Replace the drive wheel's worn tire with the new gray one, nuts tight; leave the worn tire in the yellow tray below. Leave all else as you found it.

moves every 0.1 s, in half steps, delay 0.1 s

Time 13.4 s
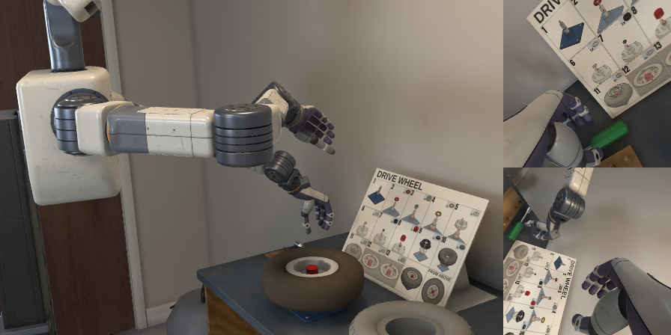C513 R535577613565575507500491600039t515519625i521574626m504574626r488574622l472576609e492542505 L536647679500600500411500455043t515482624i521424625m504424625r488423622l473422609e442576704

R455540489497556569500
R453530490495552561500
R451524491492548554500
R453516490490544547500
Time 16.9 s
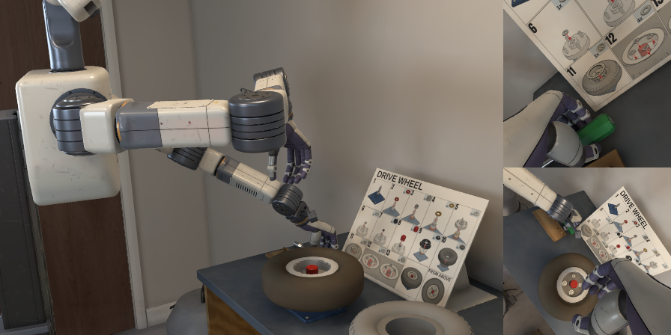C513 R509588606477594475565534568039t515519625i521574626m504574626r488574622l472576609e497540518 L541671681500600500411500455026t515474625i521433626m504433626r487434622l472431609e446586689

Lt505458480i499519492m500509495r500506498
Lt504460480i499522491m500511495r501507498
Lt503459479i500527490m501514495l500503500
Lr501507498
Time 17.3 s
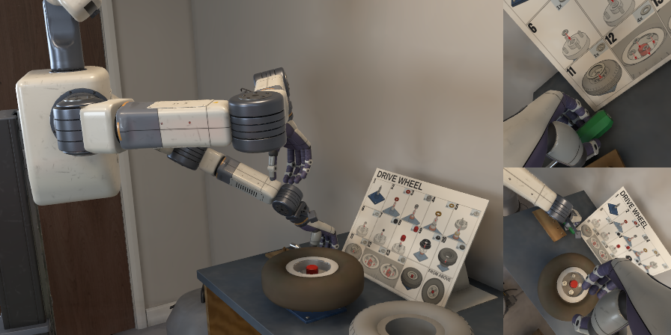C513 R509588606477594475565534568039t515519625i521574626m504574626r488574622l472576609e497540518 L541672681500600500411500455023t518469624i520431625m503433625r488435622l472434609e446586689

Lt501462480
Lt500463483i498524492m500512496r500506498
Lt500466485i498520493m500510496r500505498
L500498500t499469487i498518494m500509497
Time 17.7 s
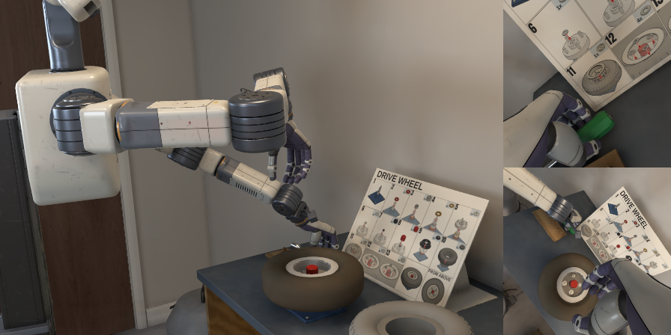C513 R509588606477594475565534568039t515519625i521574626m504574626r488574622l472576609e497540518 L541671681500600500411500455023t518471624i521432625m504433625r487435622l472436609e446586689

L500490500t498473489i500517495m501508497r501504499
L498478500t498475490r501503499
L494460499496500499500t497476491i500516495
L487444495493502496500m500507497
